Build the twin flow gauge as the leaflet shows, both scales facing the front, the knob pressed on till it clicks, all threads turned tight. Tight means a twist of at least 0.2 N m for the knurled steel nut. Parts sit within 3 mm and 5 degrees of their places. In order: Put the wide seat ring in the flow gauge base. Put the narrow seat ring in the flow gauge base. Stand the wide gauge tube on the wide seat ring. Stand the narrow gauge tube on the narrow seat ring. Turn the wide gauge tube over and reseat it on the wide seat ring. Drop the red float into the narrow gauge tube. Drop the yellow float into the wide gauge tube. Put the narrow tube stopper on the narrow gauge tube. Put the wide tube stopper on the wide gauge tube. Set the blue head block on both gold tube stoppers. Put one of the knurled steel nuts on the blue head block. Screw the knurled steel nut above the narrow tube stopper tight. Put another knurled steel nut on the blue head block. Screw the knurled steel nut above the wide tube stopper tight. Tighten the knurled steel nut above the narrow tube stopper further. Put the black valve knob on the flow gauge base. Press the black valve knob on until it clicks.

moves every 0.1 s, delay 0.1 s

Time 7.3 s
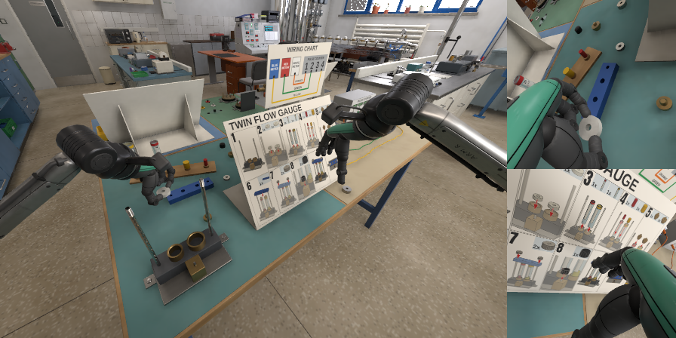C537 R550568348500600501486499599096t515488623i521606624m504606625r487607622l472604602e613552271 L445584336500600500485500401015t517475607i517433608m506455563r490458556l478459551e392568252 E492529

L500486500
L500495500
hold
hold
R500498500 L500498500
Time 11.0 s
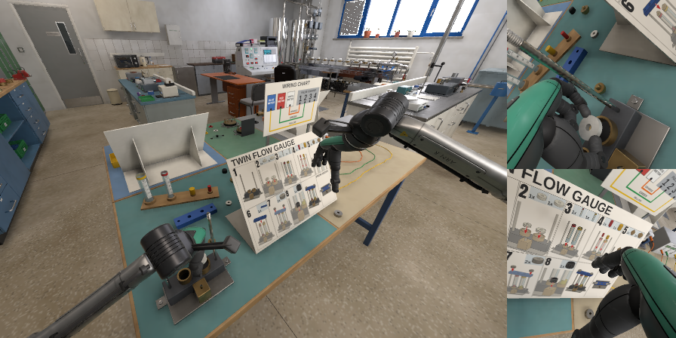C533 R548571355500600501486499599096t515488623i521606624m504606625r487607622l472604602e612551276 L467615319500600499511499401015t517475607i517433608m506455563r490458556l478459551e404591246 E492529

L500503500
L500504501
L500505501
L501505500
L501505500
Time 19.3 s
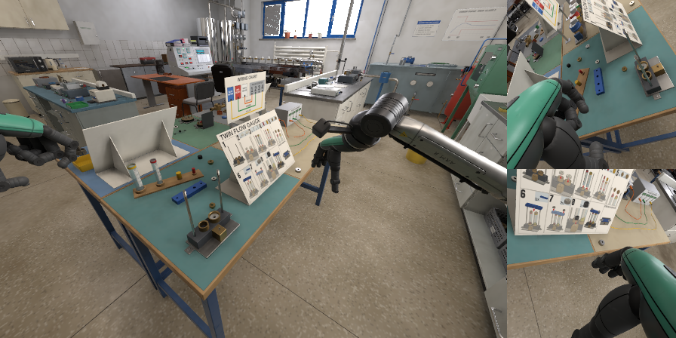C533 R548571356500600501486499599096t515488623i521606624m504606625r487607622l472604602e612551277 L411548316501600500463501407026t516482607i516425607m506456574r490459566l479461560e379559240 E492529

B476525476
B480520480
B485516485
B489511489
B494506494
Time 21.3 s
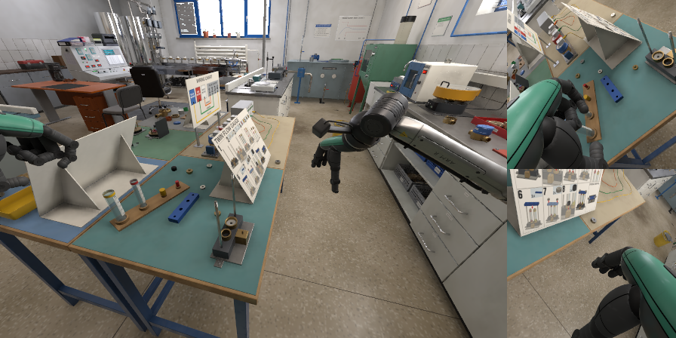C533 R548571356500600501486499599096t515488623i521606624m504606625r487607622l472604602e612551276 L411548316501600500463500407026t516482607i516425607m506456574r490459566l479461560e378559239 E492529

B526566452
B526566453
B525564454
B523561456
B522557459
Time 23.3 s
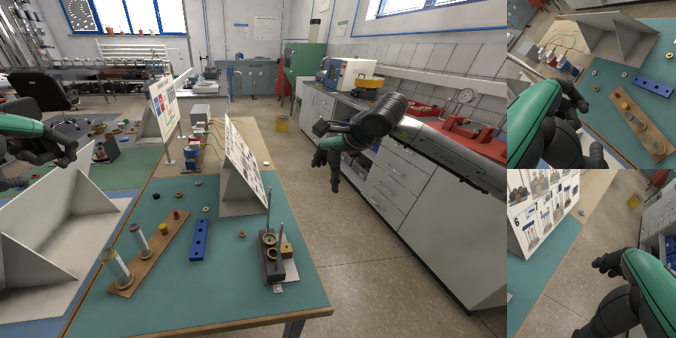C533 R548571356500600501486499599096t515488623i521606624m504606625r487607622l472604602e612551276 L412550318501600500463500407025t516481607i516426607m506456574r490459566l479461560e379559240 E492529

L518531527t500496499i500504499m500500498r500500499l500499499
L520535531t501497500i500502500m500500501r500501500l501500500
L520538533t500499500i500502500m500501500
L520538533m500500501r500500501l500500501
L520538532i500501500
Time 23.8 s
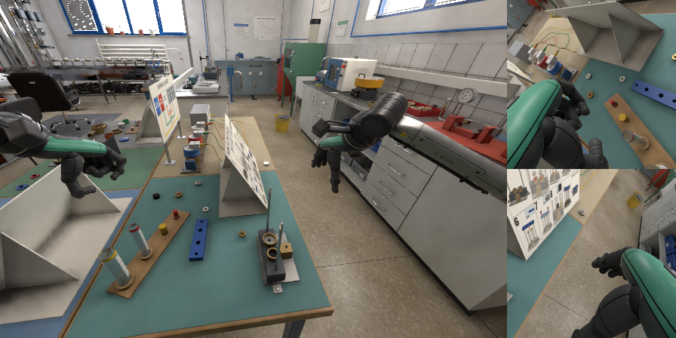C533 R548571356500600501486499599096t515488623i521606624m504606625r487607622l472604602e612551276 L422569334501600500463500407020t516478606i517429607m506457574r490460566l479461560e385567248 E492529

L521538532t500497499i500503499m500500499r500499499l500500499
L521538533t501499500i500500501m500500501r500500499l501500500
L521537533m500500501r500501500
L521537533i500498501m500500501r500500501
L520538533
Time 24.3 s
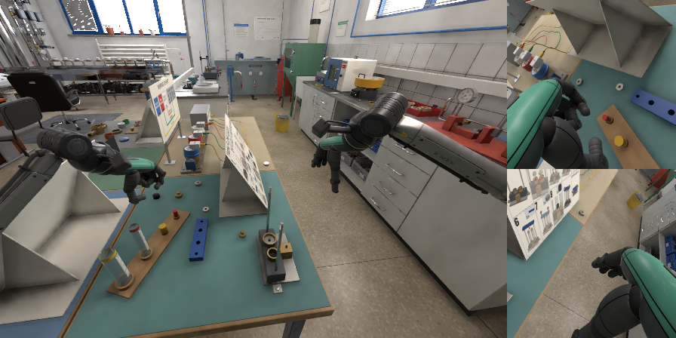C533 R548571356500600501486499599096t515488623i521606624m504606625r487607622l472604602e612551276 L433589351501600500462500407019t517477606i517429608m506457575r490460566l479461560e396574258 E492529

L520538533
L521538532501501501500
L521538532
L520538533
L520537533501499500500
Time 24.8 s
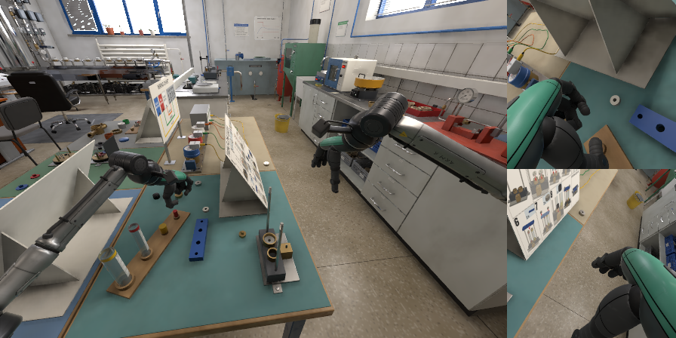C533 R548571356500600501486499599096t515488623i521606624m504606625r487607622l472604602e612551276 L444609369500600499461499408020t517477606i517429608m506457575r490460566l479461560e411577268 E492529

L520536531
L518532528501500500500
L515528524
L510524516
L506521509
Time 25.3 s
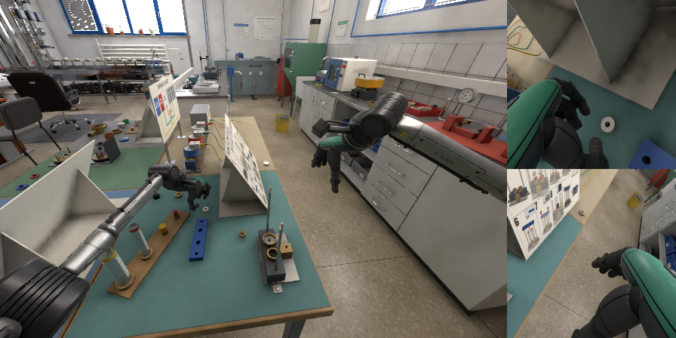C533 R548571355500600501486499599096t515488623i521606624m504606625r487607622l472604602e612551276 L453626382500600499461499408020t517477606i517429608m506457575r490460566l479461560e427573279 E492529

L502512504
L500504501
hold
hold
hold
L501501499
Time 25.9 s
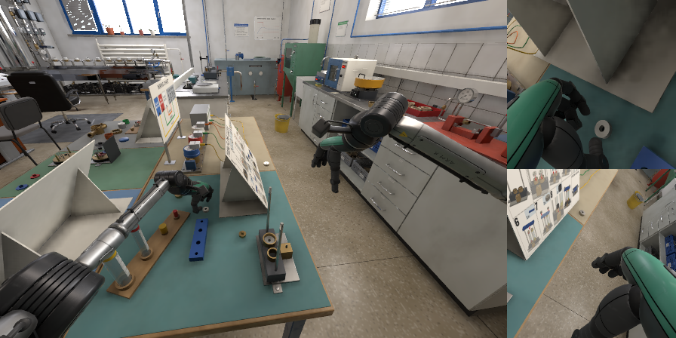C533 R548571356500600501486499599096t515488623i521606624m504606625r487607622l472604602e612551276 L454629383500600500461500408020t517477606i517429608m506457575r490460566l479461560e429573280 E492529

L502502498
L503503497
L502503496
L502503497
L502503498
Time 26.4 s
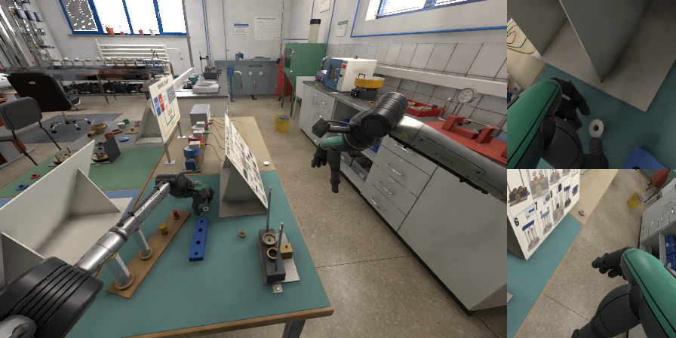C533 R548571356500600501486499599096t515488623i521606624m504606625r487607622l472604602e612551276 L455631382500600500461500408020t517477606i517429608m506457575r490460566l479461560e429575278 E492529

L502504499
L501505499
L500505499
L500505499
L500505500
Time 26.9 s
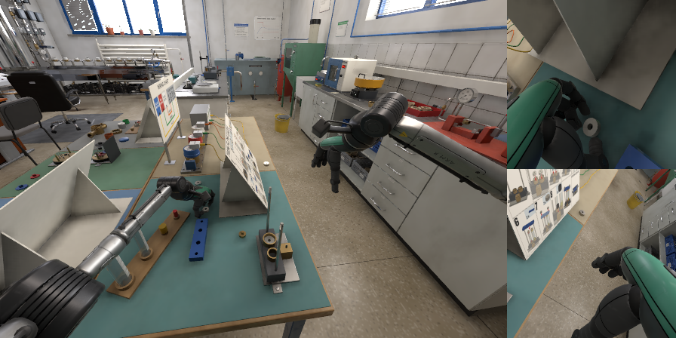C533 R548571356500600501486499599096t515488623i521606624m504606625r487607622l472604602e612551276 L455634381500600500461500408020t517477606i517429608m506457575r490460566l479461560e430575278 E492529

L500505500
L500504500
L500505499
L500499500
hold
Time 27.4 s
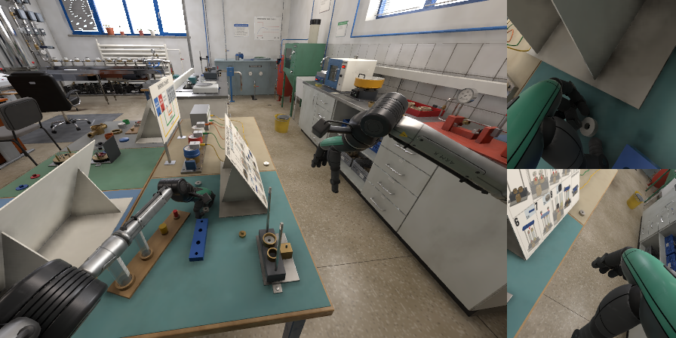C533 R548571356500600501486499599096t515488623i521606624m504606625r487607622l472604602e612551277 L455635382500600500461500408019t517477606i517429607m506457575r490460566l479461560e430575279 E492529

hold
hold
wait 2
Lt500495500i500505500
L500500499t500489500i501511500
Lt500489500i501512500
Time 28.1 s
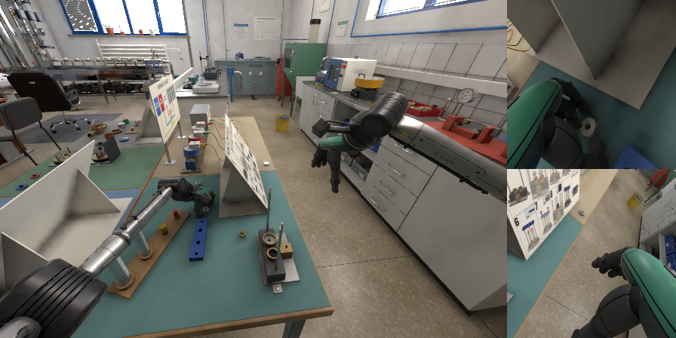C533 R548571356500600501486499599096t515488623i521606624m504606625r487607622l472604602e612551276 L456635382500600500461500408013t517473606i517434608m506457575r490460566l479461560e430575278 E492529

Lt501492500i501505500
Lt500503499i500501498m500500499
Lt500502498i501504497m500500498r500500498l500500498
Lt500500497i501506496m500500497r500500497l500500497
L500500500t500499499i500503499m500500497
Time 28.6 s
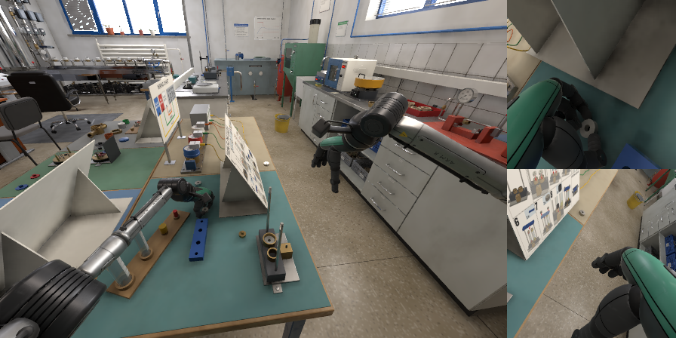C533 R548571356500600501486499599096t515488623i521606624m504606625r487607622l472604602e612551276 L455635381500600500461500408010t517472606i518438607m506457573r490460565l479461558e430575278 E492529

L500500500t501496499i501504499m500500497r500500497l501500497
L500501500m500500497r500500497
Lt500496499i501505499m500500497l501499498
Li501506498m500500497r500500497l500500498
Lt500496498i501507498m500500497l500500498
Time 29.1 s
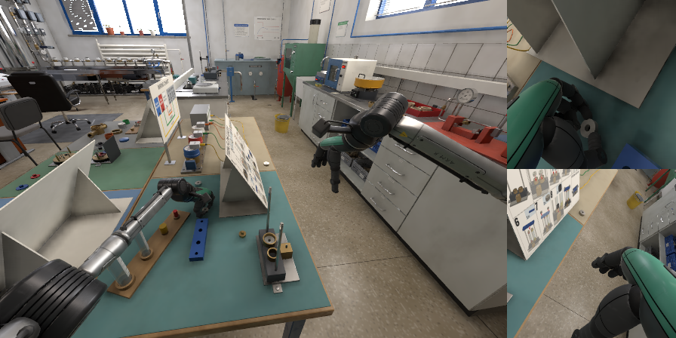C533 R548571356500600501486499599096t515488623i521606624m504606625r487607622l472604602e612551277 L455635382500600500461500408009t518471606i518437608m506457568r490460561l479460555e430575278 E492529

Li501507497m500500497r500499497l500500498
Lm500500497l500499498
Lr500499498
Lm500499498l500499499
L501498499r499499498l500499499
L503489496500501501500
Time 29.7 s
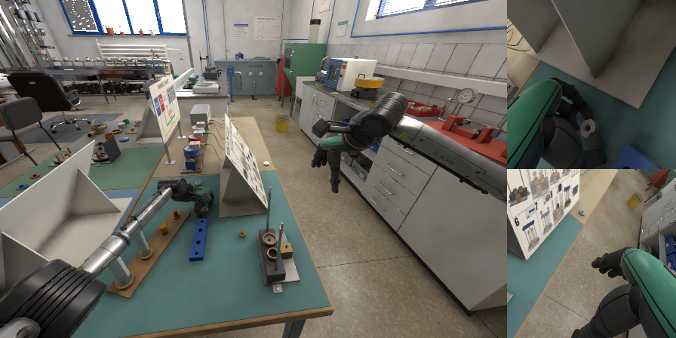C533 R548571356500600501486499599096t515488623i521606624m504606625r487607622l472604602e612551276 L455635382500600500461500408009t518471607i518437608m506456564r490459557l479459552e430576278 E492529

L509481490500504501500
L518478480500508500500m500499499r500498499
L525479472500510499500
L529478468500512500500
L532478466499513500500
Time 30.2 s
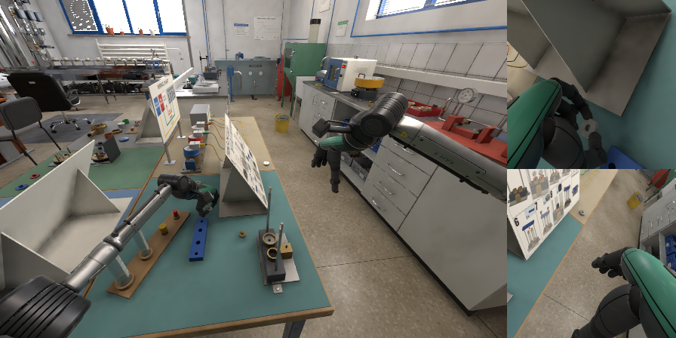C533 R548571356500600501486499599096t515488623i521606624m504606625r487607622l472604602e612551276 L464625372500600501451501413010t518471607i518437608m506455562r490457556l478459551e423581272 E492529

L533480464499514500500
L532483463499514500500
L532485462499514500500
L533489461499514499500
L533494460499514499500
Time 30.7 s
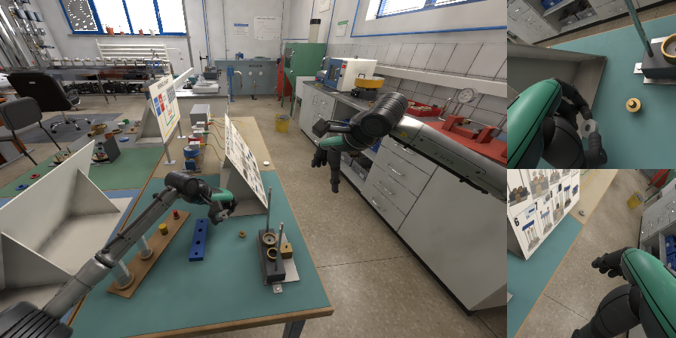C533 R548571356500600501486499599096t515488623i521606624m504606625r487607622l472604602e612551276 L481615352499600501431500428010t518471607i518437608m506455562r490457556l478459551e420586266 E492529

L533497460499513500500
L534499460499513500500
L537499464499514500500
L541499473499514500500
L542498483499513500500
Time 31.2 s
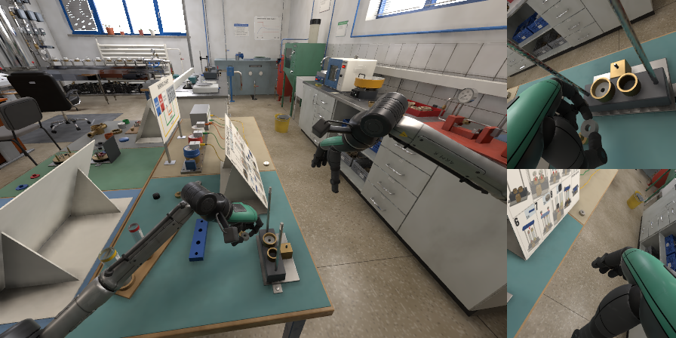C533 R548571356500600501486499599096t515488623i521606624m504606625r487607622l472604602e612551276 L500614332500600501415500447010t518471607i518437608m506455562r490457556l478459551e424589264 E492529

L540498490499511500500t498496498
L533501495500508499500
L522506498500505499500
L512509499500503500500
hold
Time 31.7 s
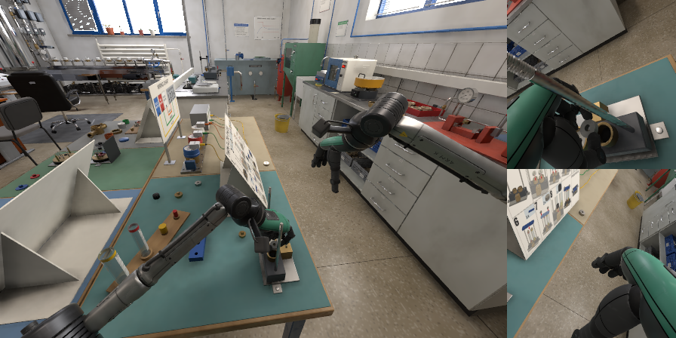C533 R548571356500600501486499599096t515488623i521606624m504606625r487607622l472604602e612551276 L517616328500600500408500461010t517471607i518437608m506455562r490457556l478459551e433589268 E492529

hold
hold
L499500499
L498502499500500499500
L497503499
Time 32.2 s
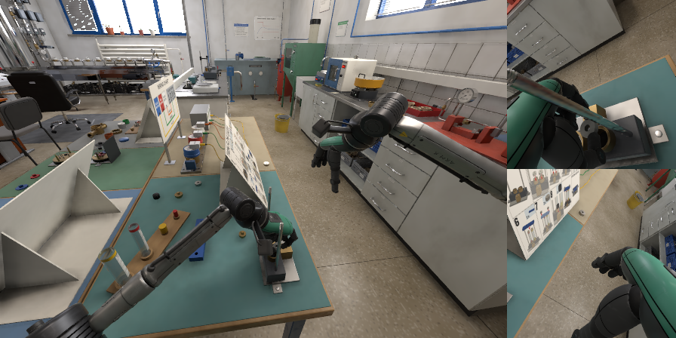C533 R548571356500600501486499599096t515488623i521606624m504606625r487607622l472604602e612551276 L517617328500600500408500462010t517471607i518437608m506455562r490457556l478459551e433589268 E492529

L497503498
L497503498
L497503498
L497504498500500499500
L498504499
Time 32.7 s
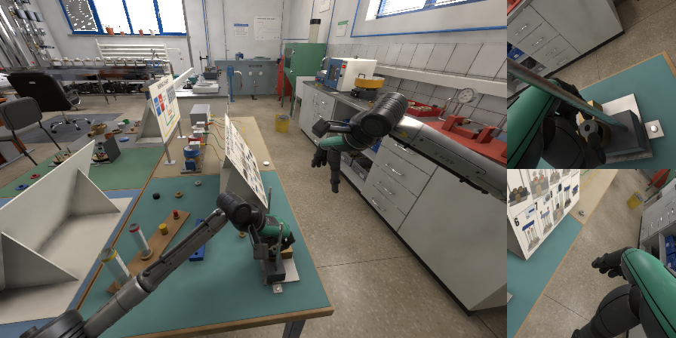C533 R548571356500600501486499599096t515488623i521606624m504606625r487607622l472604602e612551276 L516619327501600500408501462010t517471607i518437608m506455562r490457556l478459551e431590266 E492529

L499505500
L499505500
L500505500
L500500500
hold
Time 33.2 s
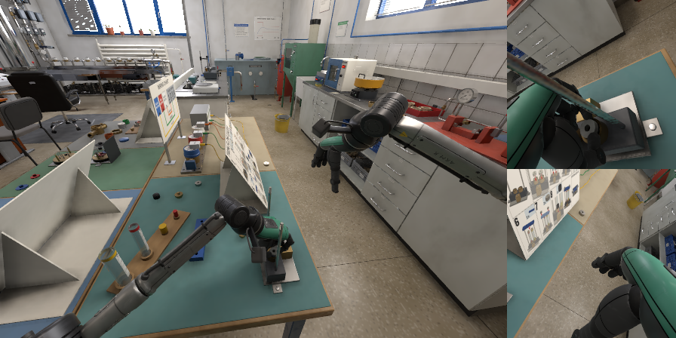C533 R548571356500600501486499599096t515488623i521606624m504606625r487607622l472604602e612551277 L516620327501600500408501462010t517471607i518437608m506455562r490457556l478459551e431591266 E492529

hold
hold
hold
Lt501496497
hold
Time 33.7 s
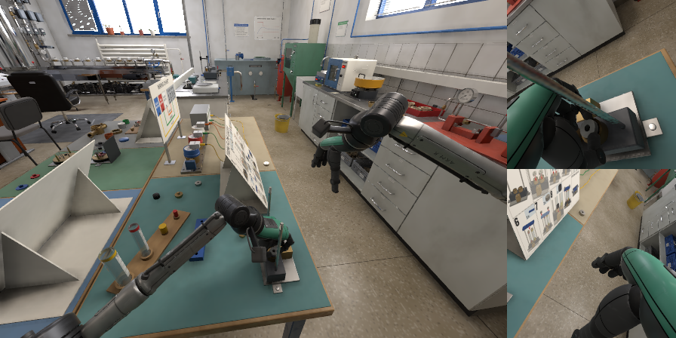C533 R548571356500600501486499599096t515488623i521606624m504606625r487607622l472604602e612551276 L516620327501600500408501462010t517471607i518437608m506455562r490457556l478459551e431591266 E492529

L499499499
L498499498
hold
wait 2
L500499501
hold
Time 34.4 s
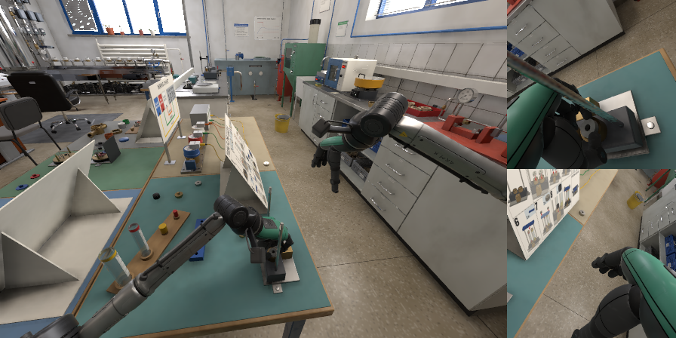C533 R548571356500600501486499599096t515488623i521606624m504606625r487607622l472604602e612551276 L515620326501600500408501462010t518470606i518437608m506455562r490457556l478459551e431591265 E492529

hold
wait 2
Ri501500500r500492501l500499501
Ri502500500m501500500r500462496l502480507
Rm502500500r502437471l505448498
Ri502500500m502500500r502446450l507437471
